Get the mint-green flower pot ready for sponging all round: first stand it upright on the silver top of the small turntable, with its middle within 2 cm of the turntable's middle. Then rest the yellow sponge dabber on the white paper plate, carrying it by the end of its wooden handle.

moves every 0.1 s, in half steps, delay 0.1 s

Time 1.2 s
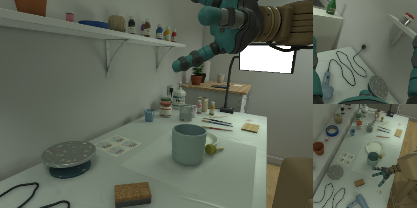C514 R513488338402507481481499598133t500420620i570540620m430540620e614412299

hold
R500504500e500504500
R500516500e500516500
R500530500e500532500
R500544500e495540505
R500550500e487540514
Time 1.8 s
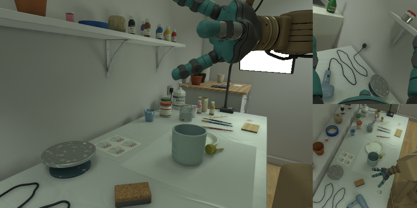C514 R513493338402507481481499598133t500420620i570540620m430540620e613416299

R500548500e490540510
R500540500e500540500
R502538498e502540498
R500538500e502540498
R500540500e500540500
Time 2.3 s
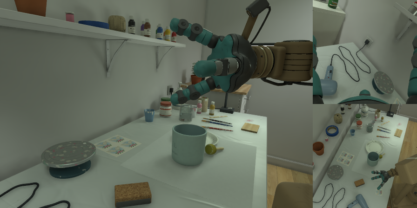C514 R513506338402507481481499598133t500420620i570540620m430540620e611427301

R500540500e502540498
R500530500e515542485
Re520530480
hold
hold
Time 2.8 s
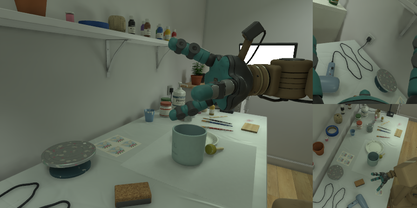C514 R513513338402507481481499598133t500420620i570540620m430540620e614438298

R500502500
hold
Rt500501500i499500500m501500500
R503504507500502498500t500504500i496498500m504498500
R507508516501504494500t500508500i493496500m507496500
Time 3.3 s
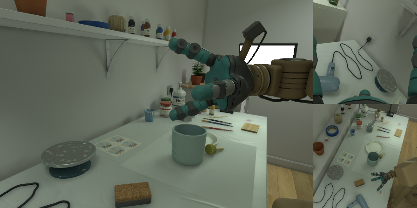C514 R513513338402507481481499598133t500420620i569540620m431540620e614437298

R512512529500510488500t500510500i492495500m508495500
R520520543500514482500t500511499i491495499m509495499
R527528557500518478500t500511499i491495499m509495499
R530532565501522474500t500511499i491495499m509495499
R531532568502524472500t500511500i491495500m509495500
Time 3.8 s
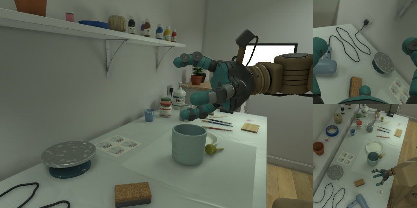C514 R518519349403522493493501600108t500436619i556532620m444532620e615438295

R531534570502524472500t500511500i490494500m510494500
R530534571500524471500t500511500i490494500m510494500
R530534571500524471500t500512500i490494500m510494500
R531534570502524470500t500512500i490494500m510494500
R530534571502524470500t500512500i490494500m510494500
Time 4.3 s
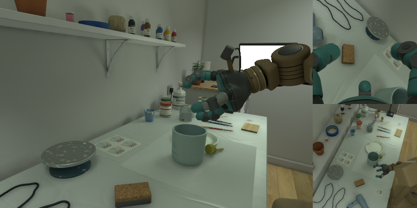C514 R527528368413547513515500599077t500453619i543525620m457525620e615438293

R531534570502522472500t500505500i492495500m508495500
R531536570502522470500t500504499i493496498m507496498
R530536571500524469500t500500501i499500500m501500500
R531534570500524471500t500503500i498499500m502499500
R531536570502524472500t500503499i496498499m504498499
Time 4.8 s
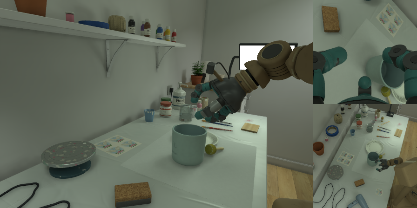C514 R537539390435570531536492593058t500461620i534520619m466520619e609437303

R529538567502524470500t500512495i485491493m516491493
R527542567502524470500t500501500i499500500m501500500
R527542567502522470500t500502500i497498500m503499500
R525540560501520474500t500496502i505503503m494503503
R521538549501520476500
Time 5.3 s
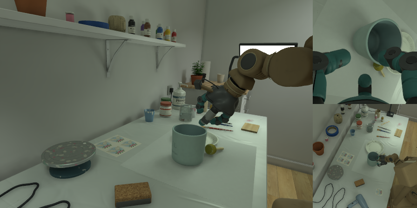C514 R545549406461582542549481585045t500466618i528516618m472516618e603438315

R514530533502514482500
R506520520500508490500t500499501i502501501
R504510509501504494500
hold
hold
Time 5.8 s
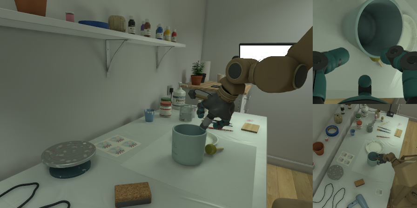C514 R548556413475585545555474580051t500464620i531518620m469518619e597440324

R500506502
R497518505
R493534513
R493550517
R493564517498502500500
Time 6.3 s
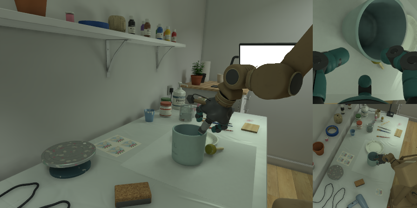C514 R547561415475585546555474580052t500464620i531518620m469518619e594442329

R493570515t500502500i498499500m501499500
R496562509t500505500i496497500m504498500
R499548504t500507500i494497500m505497500
R500532500t500509500i492496500m507496500
R500520500t500510500i491495500m509495500
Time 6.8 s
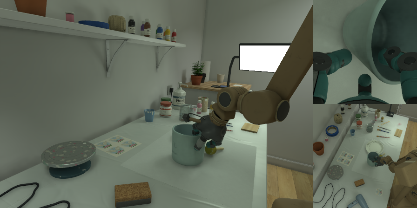C514 R545578418475586545555474579040t500471620i526515620m473516620e584452348

R500510500t500511500i489494503m511494502
Rt500506500m511494503
Rt500506499m506496501
Rt500505500i493496498m507496499
Rt500506500i497498499m507496498
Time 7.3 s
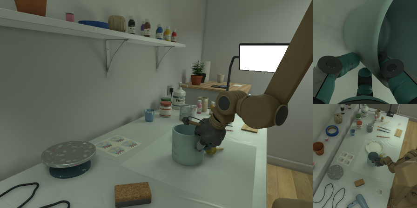C514 R545580418475586545555474579020t500481620i518511624m482510623e583453349

Rt500503500i496498498m503499499
Rt500508494i483490490m514492491
Rt500514488i473485479m521488482
Rt500515487i475485479m521488481
Ri482489485
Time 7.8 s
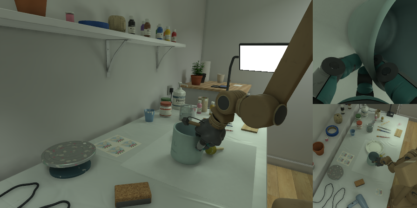C514 R545580418476587544555475580009t500485618i512507621m487508622e583453349

Rt500510492i480488483m520488481
R500494500t500506495i478487481m515491486
R500486500t500507495i477486479
R502474498t500505496i478487480m512493489
R502454498
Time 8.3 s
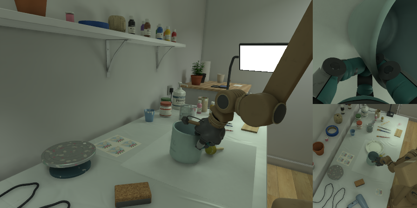C514 R545579418476587544555475580004t500489615i514508622m491505619e584452349

R501432496t500506496i476486479m514493488
R501424496t501508495i474484475m516491485
R501428496t501509493i472483471m518490482
R502446500t501510492i471482469m519490480
R502466500t501509492i471482468m519490480
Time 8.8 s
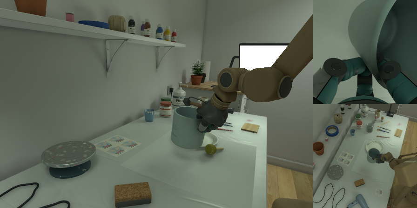C514 R545562418476587543555475580004t500490615i514508622m491505619e591444334

R500484500t501509492i471483469m519490480
R500492498t501509492i471483470m519491480
Rt501509493m519491481
Rt501509493m519491481
R498496498t501508493i471482469m519491481
R489496496t502508493m519491481
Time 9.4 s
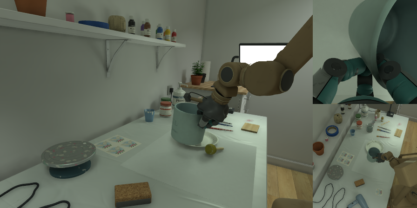C514 R545559418476587544555475580003t500490615i514508622m492505618e593442331

R475494493t502508493i471482469m519491481
R453492490504496503500t502508493i471482468m519492481
R429490488504492501500t502508493i471482468m519492481
R411492484502488500500t502508494i471482468m519492482
R400490482500484500500t502508494i471482468m519492482
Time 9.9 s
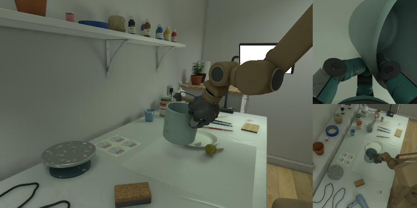C514 R535559416475587543553475581003t500490614i514508622m492505618e590443331

R398488481500482498500t502508494i470482468m519492482
R398490481500482498500t502508494i470482467m519492482
R398490481500482500500t502507494i470482467m519492482
R398488481500480500500t502507494i470482467m519493482
R398488481500480500500t502507494i470482466m519493482
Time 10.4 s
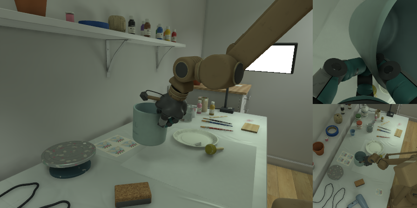C514 R506557412472589537538475589003t500490615i514508622m492505618e579447334

R398488481500482500500t502507494i470482466m518493482
R398488481502482500500t502507494i470481465m518493482
R398488481500480500500t502507495i470481466m518493483
R398488481500480500500t502507494i470481465m518493483
R397488483500482500500t502507495i470481465m518494483
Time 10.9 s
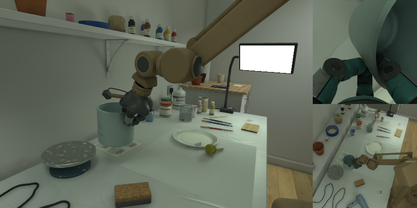C514 R478556407469591529521477595003t500490614i514508622m492505618e566454336

R398490481500482500500t503507495i470481465m518494484
R400494482500482500500t503507495i469481465m518494484
R409504484502486502500t503506495i469481464m518494484
R421516486501492504500t503506495i469481464m518494484
R449524492t503506495i469481464m518494484
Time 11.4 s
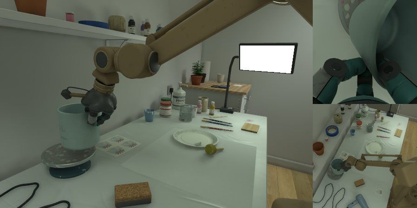C514 R450556403468592522505478597003t500490615i514508622m492505618e552465339

R476526497t503506495i469481463m518495484
R496520499t503506495i469481463m518495484
R502518500t502505497i474484475m513495489
R502508500t501502499i490494493m505499497
R502500500t500499500i500500499m499500499
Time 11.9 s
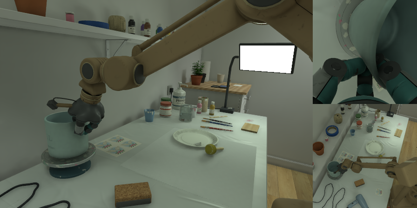C514 R442564402468592522504478598003t500490614i514508622m492505618e545473341

Ri501501498m498501497
Rt500498500i503502498m496502499
Rm498501497
Rt500496501i503502497m497502499
Rt500490502i506503497m492504500
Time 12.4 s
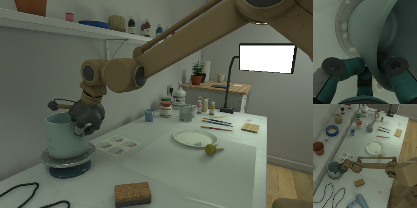C514 R442564402466592522504478597009t500489614i517510621m489506617e545473341

Rt500485504i508505499m487507503
Rt500483504i511506501m485509504
R502498498t500485503i510506501m486508503
hold
Rt500494501
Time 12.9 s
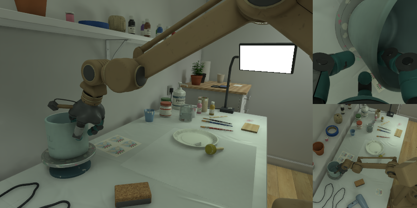C514 R442564402466591522504478597039t500471619i527515619m475514619e546472341

Rt500497500
hold
Rt500497501i502501501m497502501
Rt500487504i511507504m488507504
Rt500471505i525515505m474515505
Rt500464500i534519500m466519500
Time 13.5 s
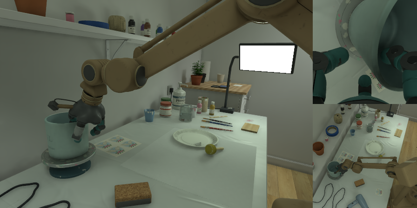C514 R442564402466591522504478597056t500461621i533519621m467519621e546472340

Rt500468496
Rt500480495i519511495m481511495
hold
hold
hold
